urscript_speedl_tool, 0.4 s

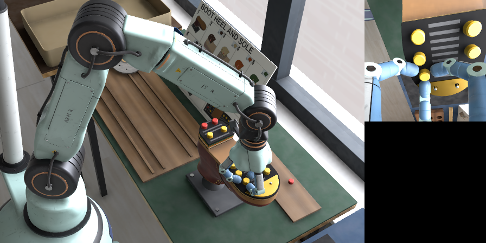R 160 922 689, 0 100 0, 99 0 -14, 21, tips 0 -20 132, 16 8 132, -17 9 132. Base. Camera 1947, 0 72 70, 100 -1 0

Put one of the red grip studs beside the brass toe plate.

speedl(in_tool([0.055, 0.044, -0.082, 0.00, 0.00, 0.00]), a=5)
rq_move(209)
set_thumb([0.000, -0.001, 0.002])
set_index([0.000, 0.000, 0.000])
set_middle([0.003, 0.001, -0.001])
set_base([0.000, 0.000, 0.000])
